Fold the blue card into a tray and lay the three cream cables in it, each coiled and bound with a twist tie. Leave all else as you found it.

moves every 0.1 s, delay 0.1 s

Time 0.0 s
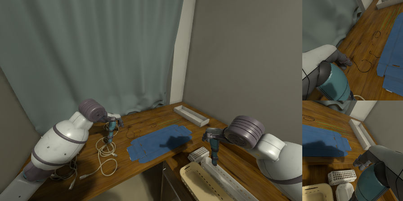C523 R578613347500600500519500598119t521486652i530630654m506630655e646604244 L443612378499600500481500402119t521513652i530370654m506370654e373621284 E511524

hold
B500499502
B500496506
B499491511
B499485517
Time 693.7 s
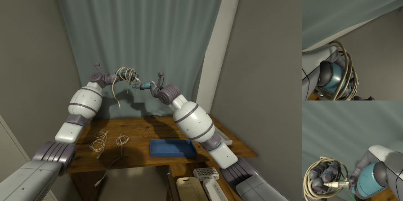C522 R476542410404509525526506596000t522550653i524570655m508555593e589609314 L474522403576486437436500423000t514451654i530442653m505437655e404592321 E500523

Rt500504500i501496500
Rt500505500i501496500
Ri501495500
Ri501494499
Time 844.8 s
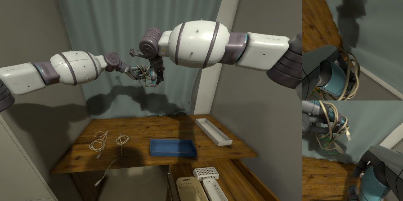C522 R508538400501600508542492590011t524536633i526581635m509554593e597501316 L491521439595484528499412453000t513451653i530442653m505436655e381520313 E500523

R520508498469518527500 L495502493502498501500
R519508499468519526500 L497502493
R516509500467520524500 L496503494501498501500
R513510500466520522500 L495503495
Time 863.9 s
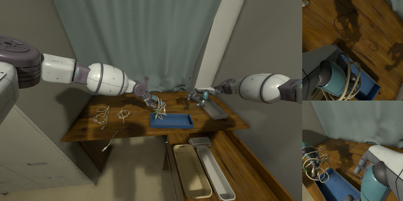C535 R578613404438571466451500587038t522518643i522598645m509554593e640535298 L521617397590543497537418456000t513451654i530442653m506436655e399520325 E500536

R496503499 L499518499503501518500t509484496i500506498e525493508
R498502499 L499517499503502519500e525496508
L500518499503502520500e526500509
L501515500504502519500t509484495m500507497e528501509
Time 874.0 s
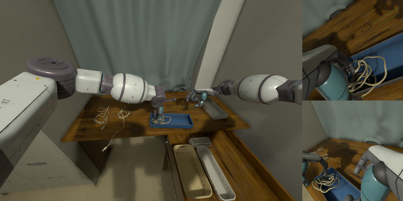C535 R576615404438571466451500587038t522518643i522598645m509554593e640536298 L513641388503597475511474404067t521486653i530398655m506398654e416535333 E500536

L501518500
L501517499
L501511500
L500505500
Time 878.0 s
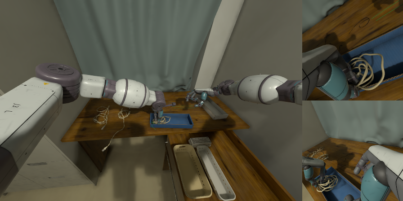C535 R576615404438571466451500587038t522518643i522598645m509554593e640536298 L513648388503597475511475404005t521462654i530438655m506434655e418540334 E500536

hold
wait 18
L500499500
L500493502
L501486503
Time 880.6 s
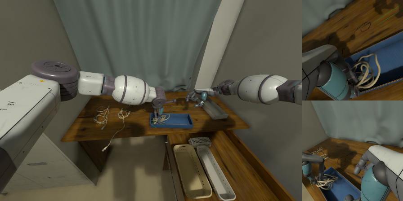C535 R576615404438571466451500587038t522518643i522598645m509554593e640536298 L514642389503597475511475404005t521462654i530438655m506435655e417537334 E500536

L501482504
L501485503
L500490502
hold
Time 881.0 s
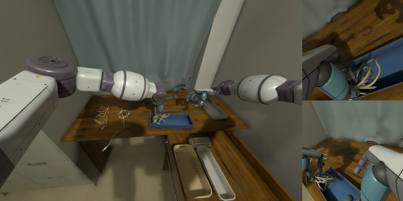C535 R576615404438571466451500587038t522518643i522598645m509554593e640537299 L514636391503597475512475404005t521461654i530438655m506435655e417534333 E500536

hold
hold
hold
hold
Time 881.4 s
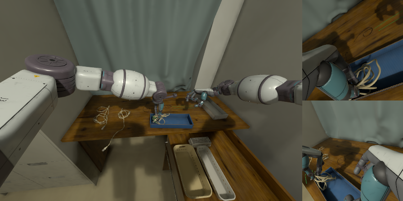C535 R576615404438571466451500587038t522518643i522598645m509554593e640536298 L514634391503597475511475404005t521461654i530438655m506435655e417533333 E500536

hold
hold
hold
L502500501502507499500
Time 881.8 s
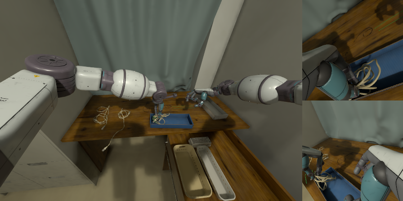C535 R576615404438571466451500587038t522518643i522598645m509554593e640536298 L514634391503597475511475404004t521461654i530438655m506435655e417533333 E500536

L504500502504514499500e494499498
L505500502506517498500e493499498
L506499503506517498500e492500498
L506500502506516498500e492502498
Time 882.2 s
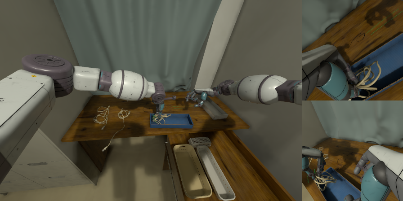C535 R576615404438571466451500587038t522518643i522598645m509554593e640536298 L515635392500598481493481402004t521461654i530438655m506435655e415533333 E500536

L506500503506516498500e492503498
L506500503506516498500e492502498
L505502502505517498500
L505501502506517498500
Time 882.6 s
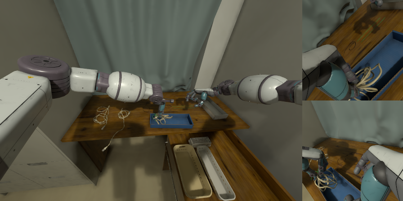C535 R576615404438571466451500587038t522518643i522598645m509554593e640536298 L518635394499599488472488405004t521461654i530437655m506435655e412534332 E500536

L505500503506516498500
L504502502506516497500
L503504502506516497500e490505497
L501506502506516496500e488506496
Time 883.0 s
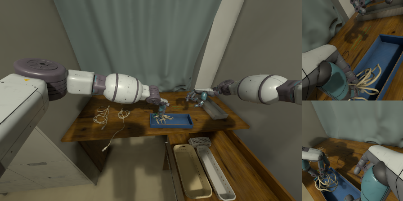C535 R576615404438571466451500587038t522518643i522598645m509554593e640536298 L520635395500600498447498415004t521461654i530437655m506435655e409536331 E500536

L499508502506515495500e486509495
L496511501507514493500e483513494
L495512501507514493500e482514494
L493513501507514492500e483514494
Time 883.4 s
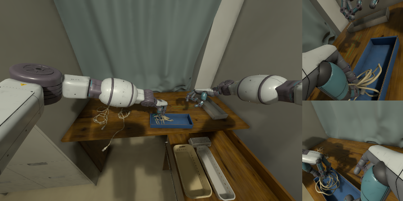C535 R576615404438571466451500587038t522518643i522598645m509554593e640537298 L520639396507599507430510429004t521461654i530437655m506435655e404539330 E500536

L494513502507514493500e487512495
L496508502505509495500e492506497
Le498503499
hold
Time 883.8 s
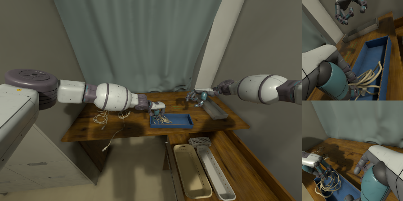C535 R576615404438571466451500587038t522518643i522598645m509554593e641536298 L518643397517598513421521442004t521461654i530438655m506435655e399543328 E500536

hold
hold
hold
hold
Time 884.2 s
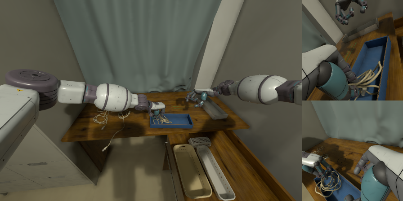C535 R576615404438571466451500587038t522518643i522598645m509554593e640537299 L518643397517598513421521442004t521461654i530438655m506435655e398544328 E500536

hold
hold
L498506501500496499500
L495512501501493499500
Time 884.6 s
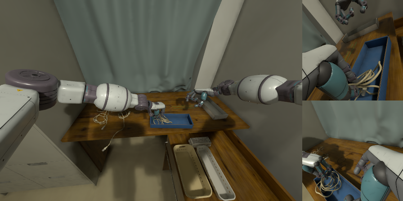C535 R576615404438571466451500587038t522518643i522598645m509554593e640536298 L518643397517598513422521441004t521461654i530438655m506435655e398544328 E500536

L492516502501491499500
L492514503501491498500
L494513502501493498500
L495514502501495499500
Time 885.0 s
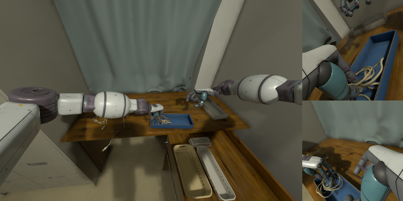C535 R576615404438571466451500587038t522518643i522598645m509554593e640536298 L516649398517597515430523432004t521461654i530438655m506435655e393558324 E500536

L497513502501496500500
L497513502
L497512502501499500500
L498511501
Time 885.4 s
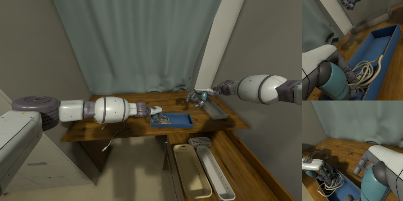C535 R576615404438571466451500587038t522518643i522598645m509554593e640536298 L514654398516597517433524430004t521461654i530438655m506435655e392566322 E500536

L499507500t502488497i500503499m500499499
L499503501t501497499i500490501m500490500
Lt501504499i500482501m500485500
Lt501506499i500481500m500485500
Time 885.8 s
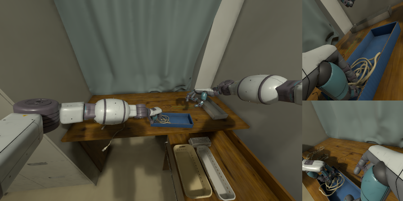C535 R576615404438571466451500587038t522518643i522598645m509554593e640536299 L514656399517597518433524430007t521460654i530433656m506430654e392569322 E500536

Lt501507500i500485499m500488500
Li500493499m500496500
Li500499499
Lt500502500i500501500m500502500
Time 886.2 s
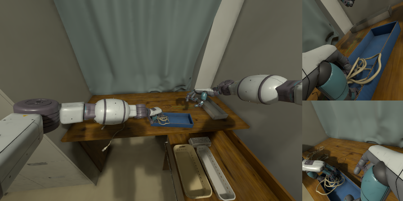C535 R576615404438571466451500587038t522518643i522598645m509554593e640536298 L514656399517597518433524430028t522465653i530417654m506417654e391569322 E500536

hold
Li500501500
hold
hold
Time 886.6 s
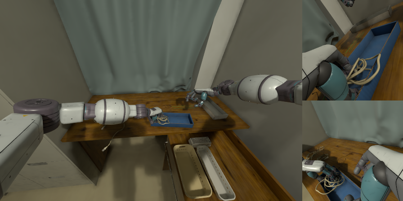C535 R576615404438571466451500587038t522518643i522598645m509554593e640536298 L514656399517597518433524430027t522466653i530418655m506418654e391569322 E500536

Lt499500501
hold
hold
L500501500
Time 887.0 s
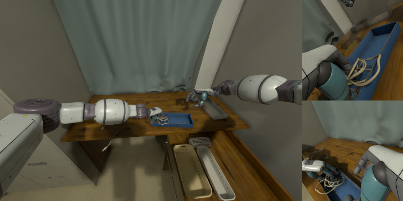C535 R576615404438571466451500587038t522518643i522598645m509554593e640536299 L514656399517597518433524430026t521465654i530419654m506419654e391569322 E500536

hold
L500500500
L500496500499500501500
L500490500498500502500e503483505
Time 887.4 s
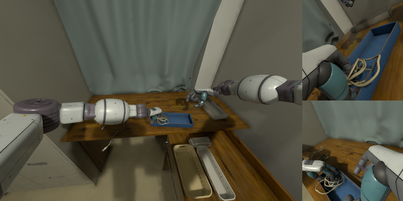C535 R576615404438571466451500587038t522518643i522598645m509554593e640536298 L514656399516597517433524429026t521465654i530419654m506419654e392568322 E500536

L501486500498500502500e504478507
L501486500498500502500
L501488499497500502500
L501485500497500502500t500500499
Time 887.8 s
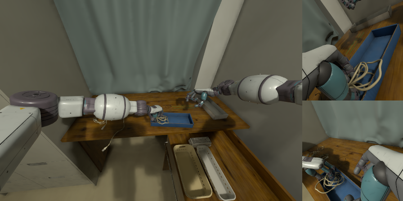C535 R576615403438571465451500587038t522518643i522598645m509554593e640536298 L513651398514598514433520429027t521466654i530419654m506419654e393561324 E500536

L500484499497499503500
L499483499497497503500
L498480499497496503500
L497478499497495503500e502479502
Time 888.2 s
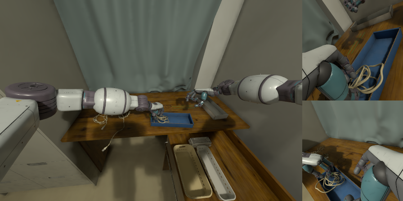C535 R576614404438571466451500587038t522518643i522598645m509554593e640536298 L513644398510599511434515426027t521466653i530419654m506419654e394553325 E500536

L496475498496493503500e502477501
L496473498496491503500e501478501
L495471498496490503500e501478500
L494471497495489503500e501479500
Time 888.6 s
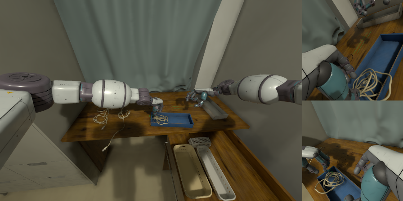C535 R576614404438571466451500587038t522518643i522598645m509554593e640536298 L512634397506600507441509420027t521466653i530419654m506419654e394545326 E500536

L494467499495489503500e502476500
L494472497495490503500e503479500
L497482498497494502500
L499491500
